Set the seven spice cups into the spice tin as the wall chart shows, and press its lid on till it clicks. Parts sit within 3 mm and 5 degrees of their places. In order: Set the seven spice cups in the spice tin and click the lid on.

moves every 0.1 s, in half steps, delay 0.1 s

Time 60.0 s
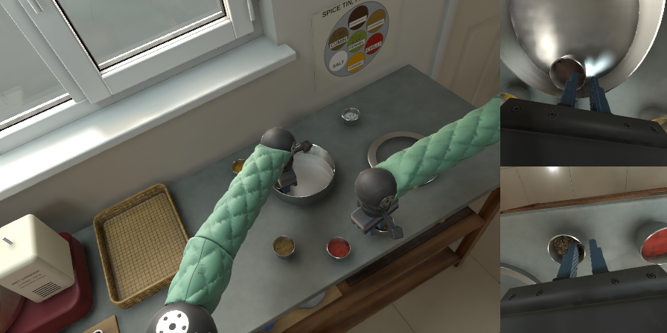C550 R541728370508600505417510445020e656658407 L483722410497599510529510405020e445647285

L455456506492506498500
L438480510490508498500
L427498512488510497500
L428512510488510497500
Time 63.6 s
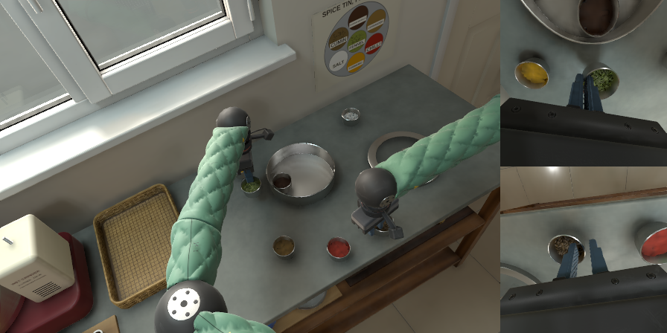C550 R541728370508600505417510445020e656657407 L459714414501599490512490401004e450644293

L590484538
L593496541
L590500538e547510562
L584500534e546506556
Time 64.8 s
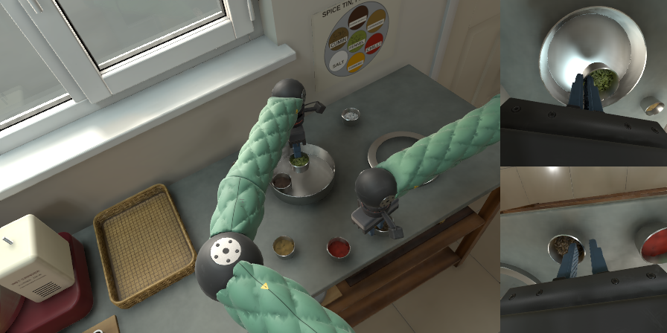C550 R541728370508600505417510445020e655658407 L495712430501599490512489401004e465643312

hold
hold
L502500499
L500522498
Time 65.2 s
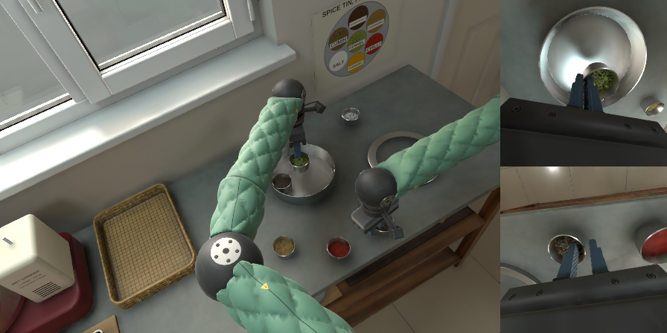C550 R541728370508600505417510445020e655658407 L495712430501599490512489401004e465643312

L500544498
L500554498
L502550499
L502534500
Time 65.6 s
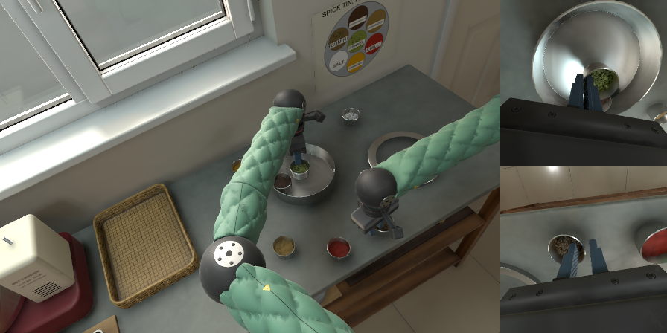C550 R541728370508600505417510445020e655658407 L495723430502599489512489401004e465647313

L502520499
L502508499
hold
L502498499
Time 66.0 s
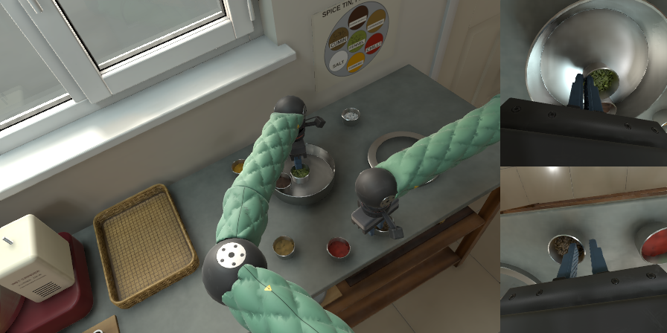C550 R541728370508600505417510445020e655658407 L495727430502599490512489401004e465650313

hold
hold
hold
hold
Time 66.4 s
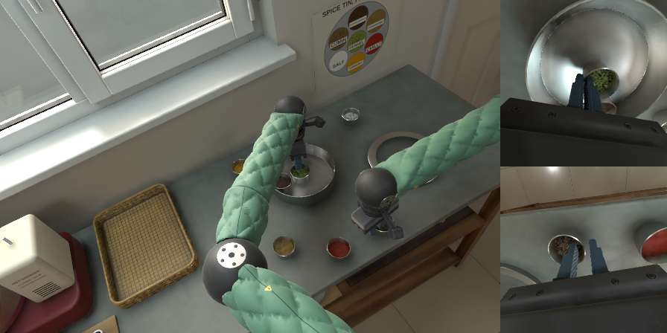C550 R541728370508600505417510445020e655658407 L495727430502599489512489401004e465650313

R502496499500500500480 L502498499502500500516
hold
hold
hold
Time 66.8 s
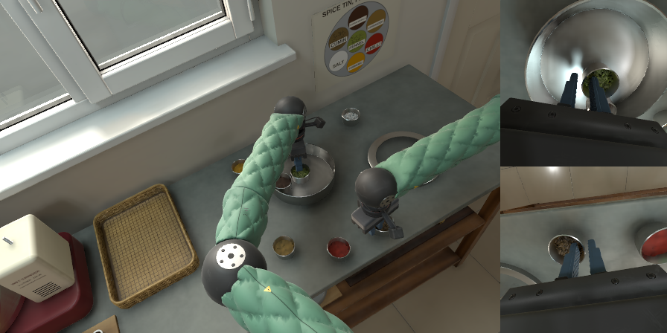C550 R541728370508600505417510445007e655658407 L495727430502600490512490401020e465650313

hold
R502480499 L502476499
R502454499 L502444499
R493434504500504500500 L490430498
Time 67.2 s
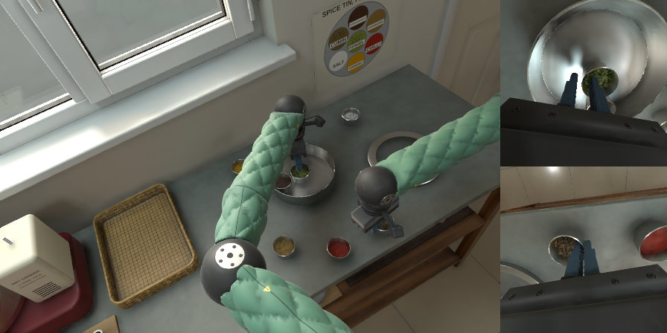C550 R541725370508600505417510445005e655657407 L495724430502600490512490401020e465649313

R478430515500508500500 L468444495502500500500
R456444529500510500500 L446464495506500501500
R435466542500512500500 L428482493506500501500
R422484549502514500500 L421496494506500501500
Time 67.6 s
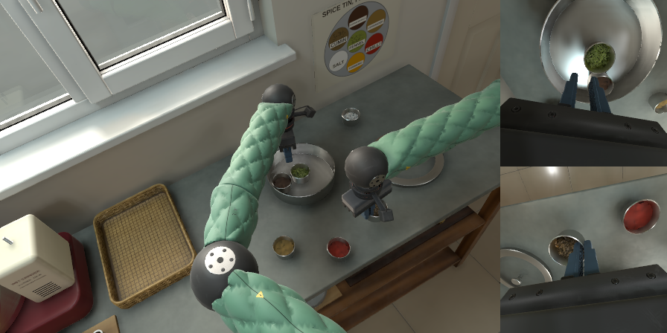C550 R534713375509600504414510450005e652650406 L486714429501600493512493401020e462644309

R422492553502516500500 L419500495508500502500e492508490
R422496551502516500500 L421498494508500502500
R424498550502514500500 L420494491508500502500
R424498552501514502500 L420496491508500502500
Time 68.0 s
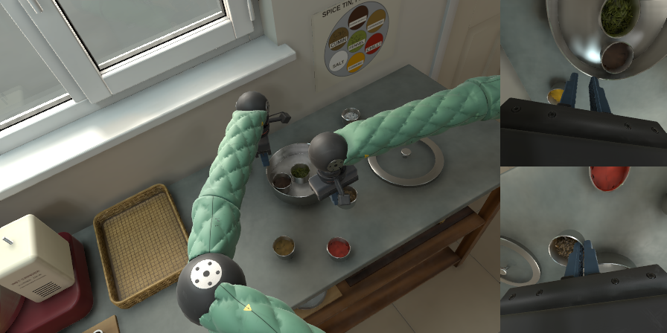C550 R516712387510599503409510461005e638650403 L468714429500600498512498401020e458644304

R424498552501516502500 L422498492508500502500
R426498550502516500500 L423498494508500502500
R431498547502514500500 L429498496508500502500
R441498541501514502500 L437498495508498502500
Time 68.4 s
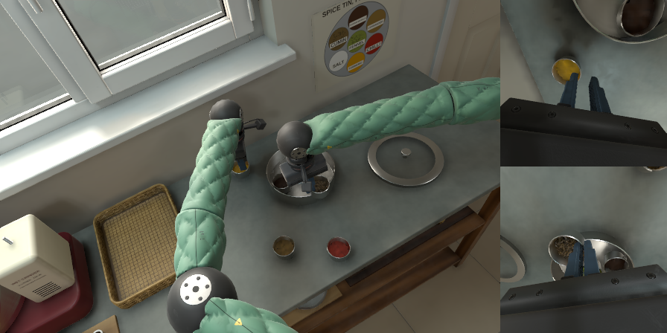C550 R500712398510599502405511471005e623650398 L450715428500600504512504401020e454645299

R453498532501516502500 L451498497508500502500
R467496525502514500500 L466496496508500502500
R478496515502510500500 L480494497506500501500
R490496508502506500500 L488494497
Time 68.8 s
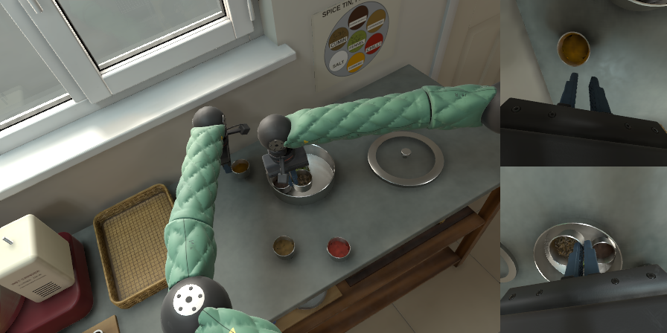C550 R490712405510599502402510481005e612651393 L440715427499600509513509401020e451647295

hold
hold
hold
hold
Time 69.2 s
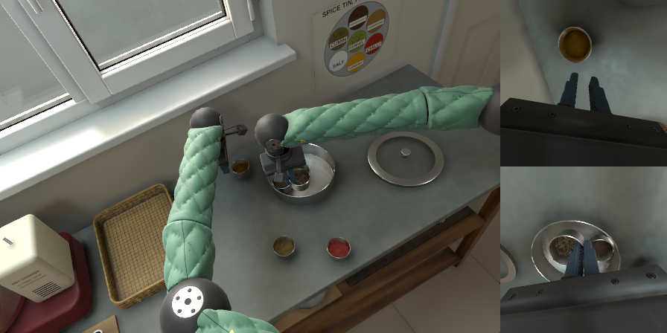C550 R489712406510599502402510483004e610650392 L439715427499600510513510401020e451647295

L502496499
R502502499
R502524499
R502546499
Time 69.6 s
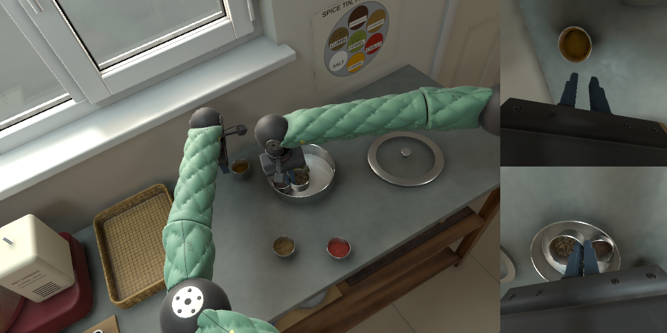C550 R489713406510599502402510483004e610651392 L439715427499600510513510401020e451647295

R503556497
R502550499
R502532499
R502518499
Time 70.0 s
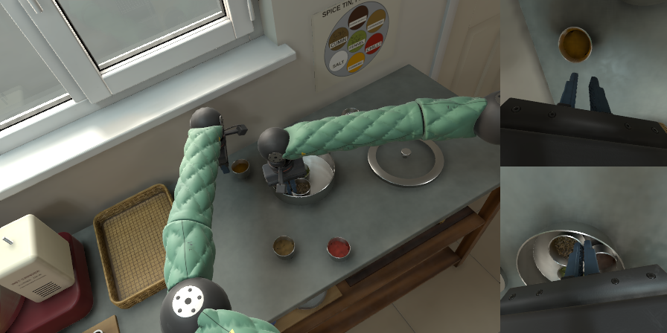C550 R489725406510599502402511483004e609657391 L439715427499600510513510401020e451647295

R503508497
hold
hold
hold
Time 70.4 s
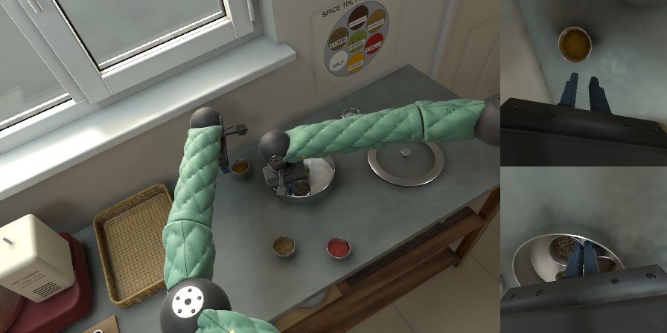C550 R489727405510599502402510483005e609658391 L439715427499600510513510401020e451647295

hold
R504496499
hold
hold
R502496499
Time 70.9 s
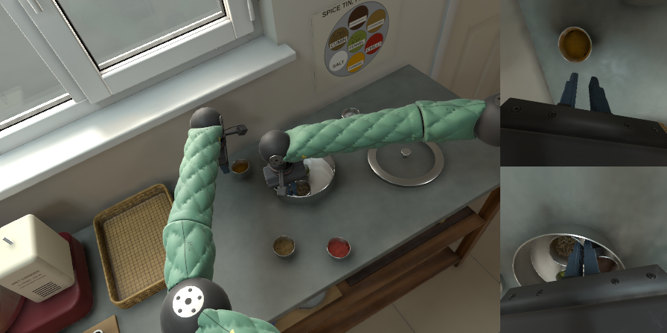C550 R489727405510599502402510483004e610658391 L439715427499600510513510401020e451647295

R502496499500500500516
hold
hold
hold
R502490499 L504496499
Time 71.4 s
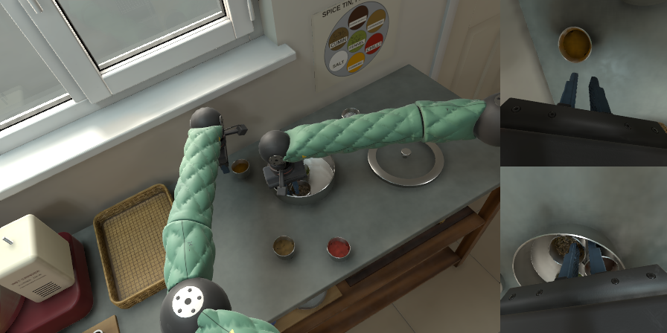C550 R489727405510599502402510483020e609658391 L439715427499600510513510401020e451647295

R502462499 L512498501
R505434495500500502500 L520502501
R514418485499502504500 L528506503
R526424469499502506500 L532508503
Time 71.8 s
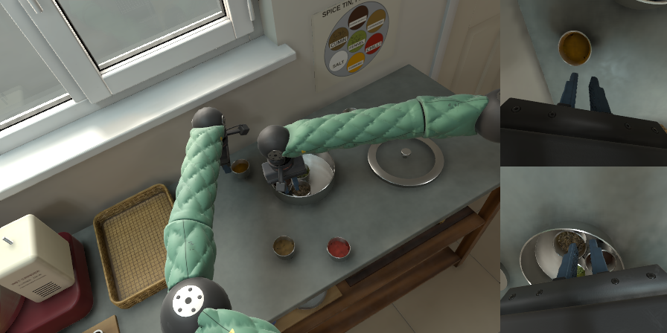C550 R489720405510600502402510483020e610654392 L441716428499600510513510401020e451647295

R544458443498500508500 L530512503
R562486420498500508500 L526516502
R568504411498500508500 L522516501
R568510411496500507500 L516512500
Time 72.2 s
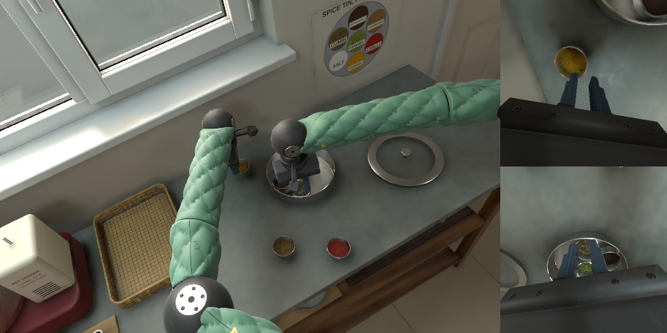C550 R498710393504600501401504484020e622650398 L447719428499600510513510401020e452648296

R569512407496500507500 L511510498
R569514409498500508500 L506504499
R563520416498500508500
R557528425496500507500
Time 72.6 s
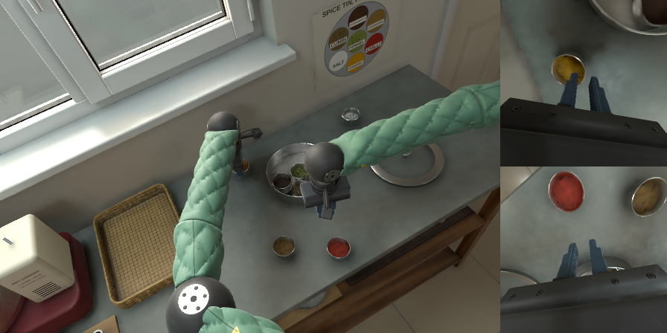C550 R511713375498600501401498484020e636654403 L449722429499600510513510401020e452650296

R547532441496500507500
R533532456496500507500
R521524472499500506500
R512514482499500504500
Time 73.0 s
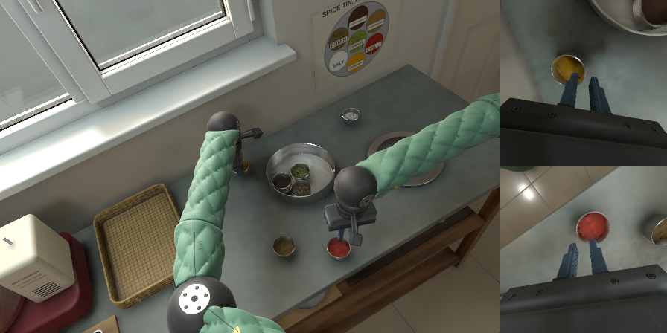C550 R521719362492600499402492484020e644660404 L449722429499600510513510401020e452650296

R506506491
R505500497
hold
hold
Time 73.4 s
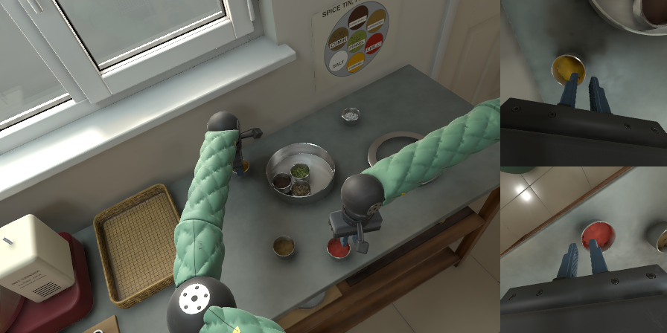C550 R523722359490600499402490484020e646662404 L449722429499600510513510401020e452650296

R502496499500500502500
hold
R500508498
R499524498
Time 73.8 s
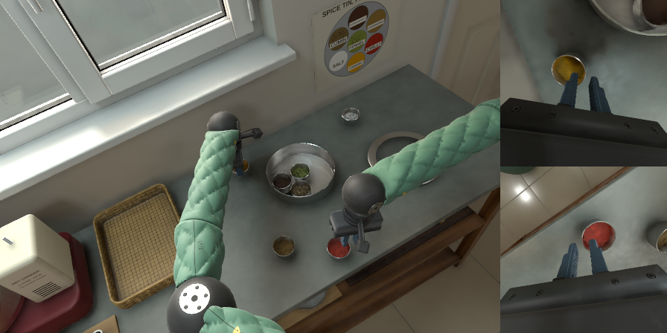C550 R523722359490599498402489484020e646662405 L449722429499600510513510401020e452650296

R499528498
R500520500
R502510500
R502502499
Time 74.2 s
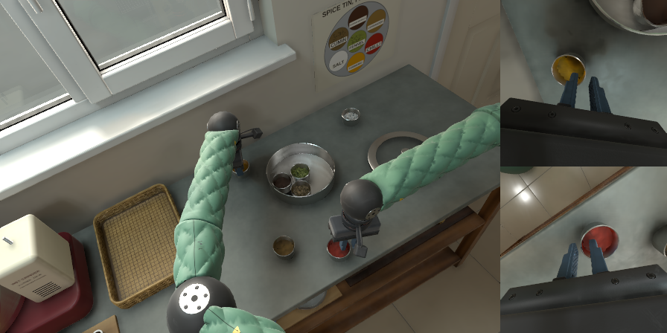C550 R522728359490599498402490484020e645665404 L449722429499600510513510401020e452650296

hold
hold
R502498499500500500480
hold
hold
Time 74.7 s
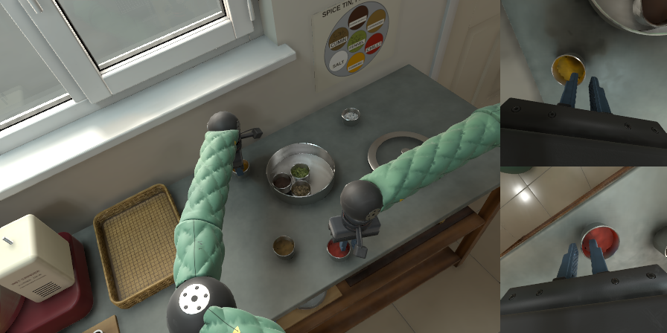C550 R522728359490599498402490484012e645665404 L449722429499600510513510401020e452650296

hold
hold
R502480499
R502454500
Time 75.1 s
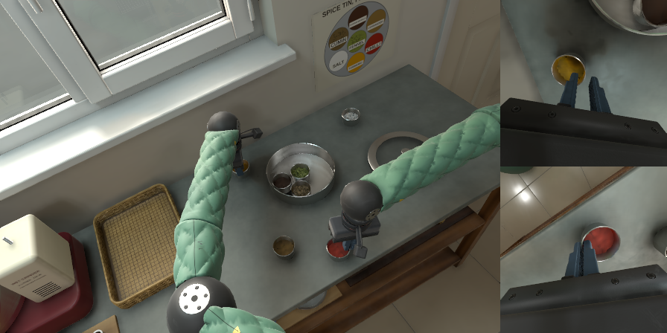C550 R522728359490599498402490484004e645665404 L449722429499600510513510401020e452650296

R499434514
R494426534500502500500
R487438563500504500500
R482468584500504500500
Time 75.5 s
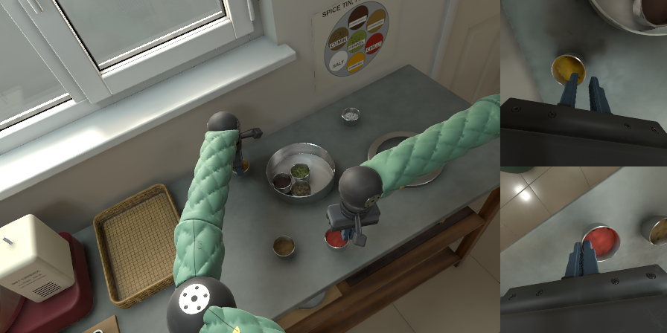C550 R521716363490599498402490484004e646659405 L449722429499600510513510401020e452650296

R478484602500504500500
R478494602500504500500
R477498604502504500500
R477498604501504502500
